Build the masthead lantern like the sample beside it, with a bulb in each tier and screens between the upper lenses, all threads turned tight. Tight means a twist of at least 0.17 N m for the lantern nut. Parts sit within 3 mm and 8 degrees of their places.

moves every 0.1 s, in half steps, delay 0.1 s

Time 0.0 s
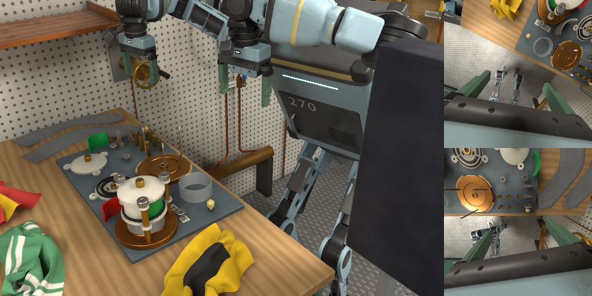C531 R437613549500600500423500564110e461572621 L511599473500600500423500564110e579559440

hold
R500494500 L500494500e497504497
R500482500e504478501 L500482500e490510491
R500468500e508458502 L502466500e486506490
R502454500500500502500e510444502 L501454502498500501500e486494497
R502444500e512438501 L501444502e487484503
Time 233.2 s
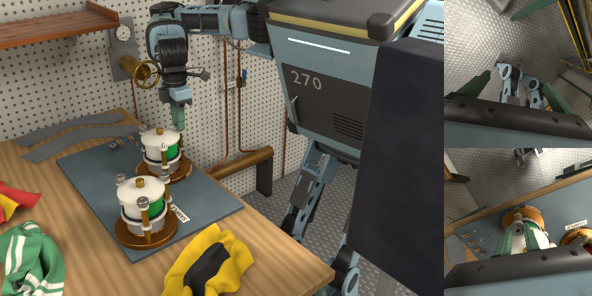C531 R466637514499600500540500408024e453579590 L594698452475596515412471537110e665637495

R502500498500618500500
R502500498500618500500e498496498
R502500498498618498500
R502500498498618498500
R502500498500618500500
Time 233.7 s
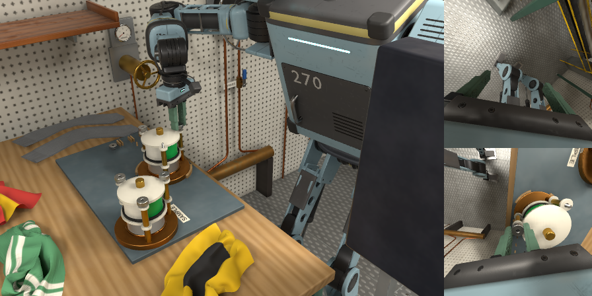C531 R466637514500600500438500421024e453579590 L594698453475596515412471537110e665637495

R502500498500618500500
R502500498500618500500
R502500498498618500500e500496500
R500500498498618500500
R500500498498618500500
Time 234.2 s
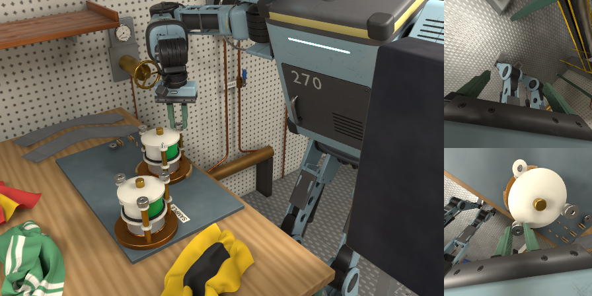C531 R466637514499600500402500518024e453580590 L594698453475596515412471537110e665637495

R500500498500618500500
R500500498500618500500
R500500498500618500500e500498502
R500500498500616500500
R500500498500618500500
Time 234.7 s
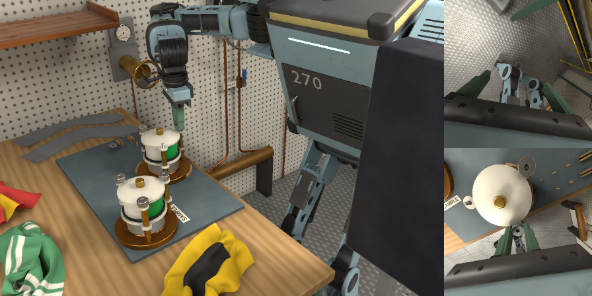C531 R466637514500600500470500595024e453580590 L594698452475596515412471537110e665637495

R500500498500618500500
R500500498500616500500e498496498
R500500500500614502500
R500500500500600502500
R500500500500580500500
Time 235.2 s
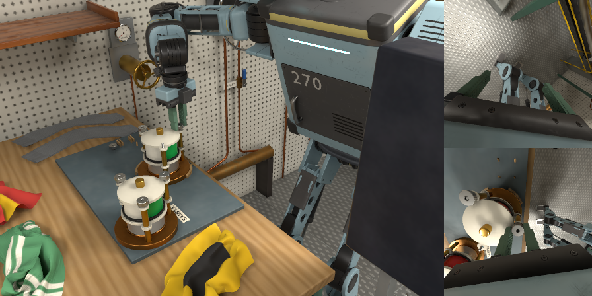C531 R466637514499600500568500573024e453580589 L594698453475596515412471537110e665637495

R500500500498546500500
R500500500500518500500
hold
R500500500500500500500
R500500500500494500510
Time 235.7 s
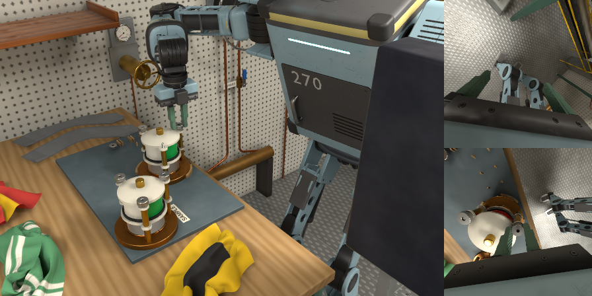C531 R466637514500600500587500550024e453580590 L594698452475596515412471537110e665637495

R500500500500468500509
R500500500500438500500
R500500500500410500500
R500498500500392500500e500494500
R500498500500384500500
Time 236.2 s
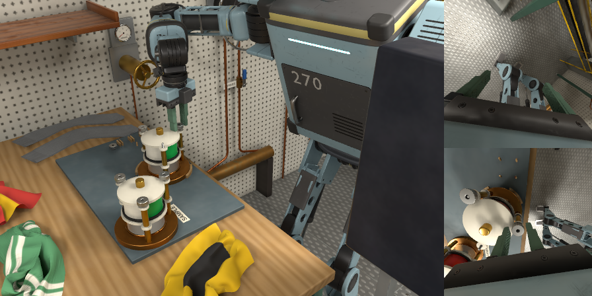C531 R466637514500600500550500586033e453581590 L594698452475596515412471537110e665637495

R500500500500382500500
R500502500500382500500
R500500500500382500500
R500500500500382500500e500494500
R500500500500384500500
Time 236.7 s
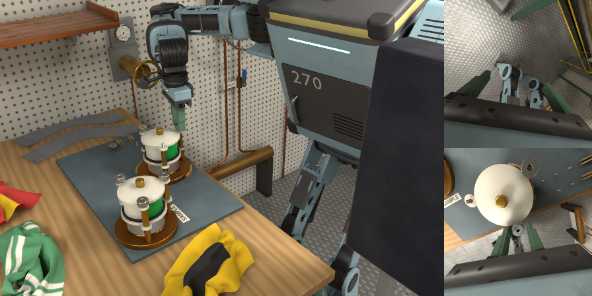C531 R466637514500600500447500585033e453580590 L594698453475596515412471537110e665637495

R500500500500384500500
R500500500502382500500
R500498500500382500500
R500500500500382500500
R500500500500382500500e498492498
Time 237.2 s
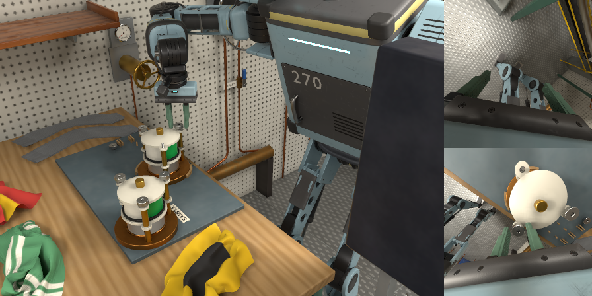C531 R466636514500600499400500493033e453580590 L594698452475596515412471537110e665637495

R500500500500382500500
R500498500500384500500
R500500500500382500500
R500502500500382500500
R500500500500384500500
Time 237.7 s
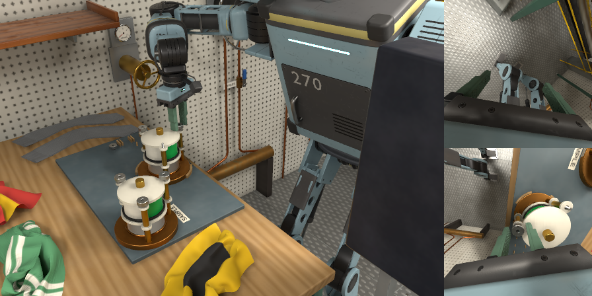C531 R466637514500600500460500408033e453579590 L594698452475596515412471537110e665637495

R500498500500384500500
R500500500500382500500e500494500
R500500500500382500500
R500500500500382500500
R500502500500382500500
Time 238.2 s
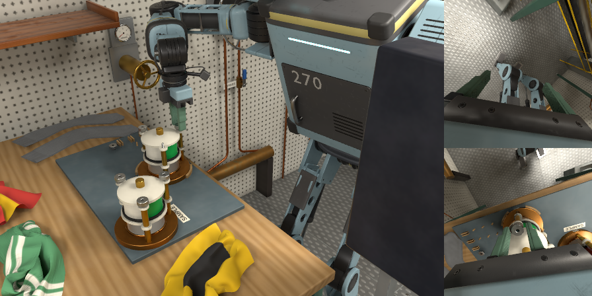C531 R466636514500600500562500421033e453579590 L594698452475596515412471537110e665637495

R500500500498386500500
R500498500500400500500
R500500500500424500487e500496502
R500500500500484500500
R500500500500546500500
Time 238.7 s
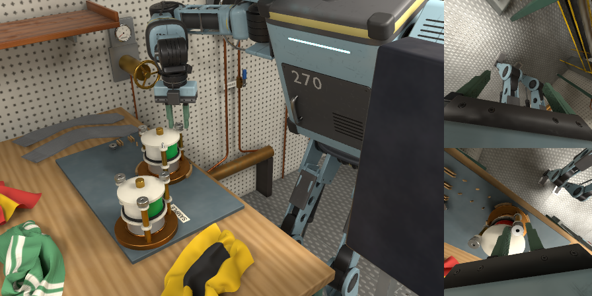C531 R466636514500600500600500495025e453579590 L594698452475596515412471537110e665637495

R502500500500588500500
R502500500500608500500
R502500500500616500495e500498502
R502500500500618500500
R502500500500618500500
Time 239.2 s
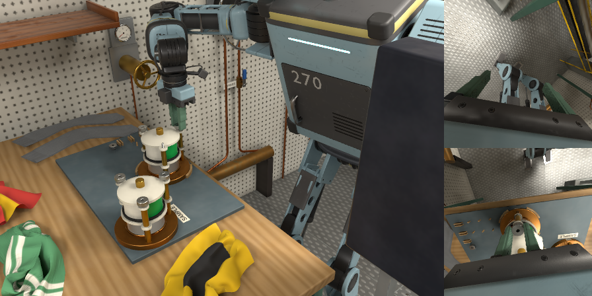C531 R466636514500600500559500420024e453579590 L594698453475596515412471537110e665637495

R502500500500618500500
R502500498500618500500e498496500
R502500498500616500500
R502500498500616500500
R502500498500618500500
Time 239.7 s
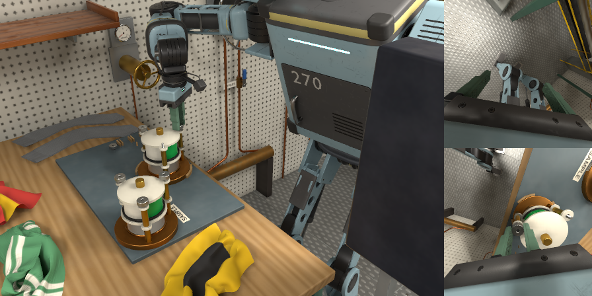C531 R466637514499600500457500410024e453579590 L594698453475596515412471537110e665637495

R502500498498618500500
R502500498498616500500e500494500
R502500498498616500500
R500500498500618500500
R500500498500618500500
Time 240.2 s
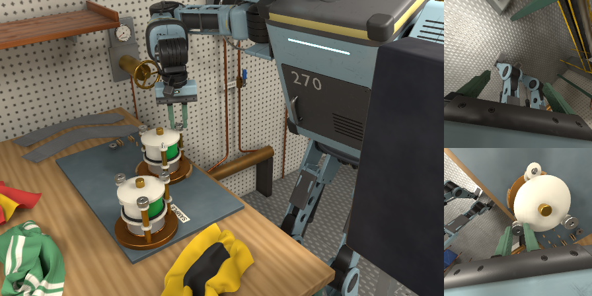C531 R466637514499600500400499495024e453579590 L594698453475596515412471537110e665637495

R500500498498618500500
R500500498498618500500
R500500498498618500500
R500500498500616500500e500498502
R500500498500616500500
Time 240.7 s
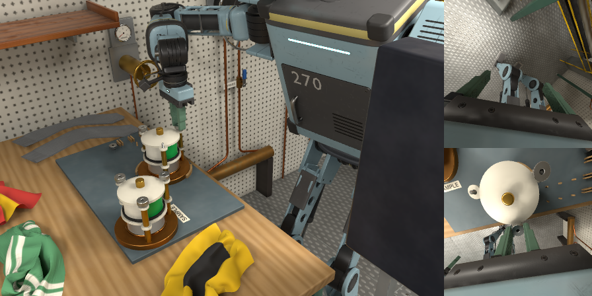C531 R466637514500600500449500586024e453580590 L594698453475596515412471537110e665637495

R500500498500618500500
R500500498500618500500
R500500500500618500500e500496500
R500500500500614500500
R500500500500600500500
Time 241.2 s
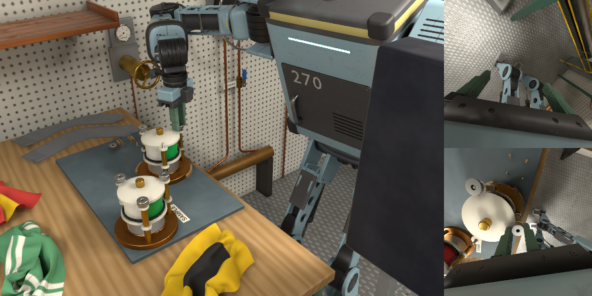C531 R466637514500600500552500585024e453580590 L594698453475596515412471537110e665637495

R500500500500580500500
R500500500500546500500
R500500500500516500500
hold
hold
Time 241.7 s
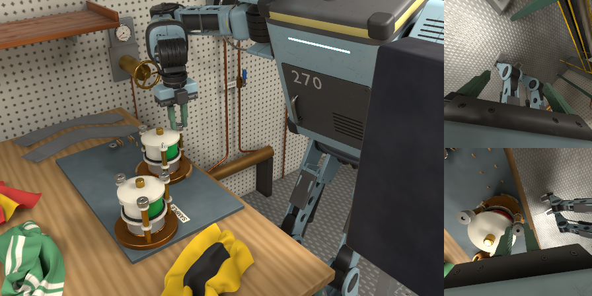C531 R466637514500600500586500551024e453580590 L594698452475596515412471537110e665637495

R500500500500470500510
R500500500500436500500
R500500500500408500500
R500500500500392500500e498494498
R500500500500384500500
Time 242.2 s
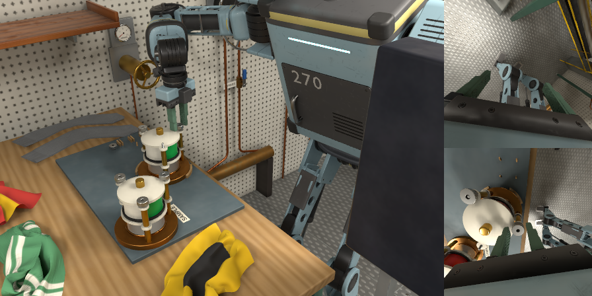C531 R466637514500600500550500587034e453581590 L594698453475596515412471537110e665637495

R500498500500382500500
R502498500500382500500
R500500500500384500500
R500500500500384500500
R500500500500382500500e500494500
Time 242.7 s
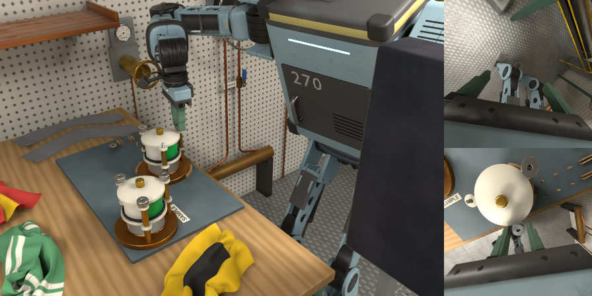C531 R466636514499600500447500585034e453580590 L594698452475596515412471537110e665637495

R500500500500382500500
R500500500500382500500
R500502500500384500500
R500500500500384500500
R500498500500384500500e500496500
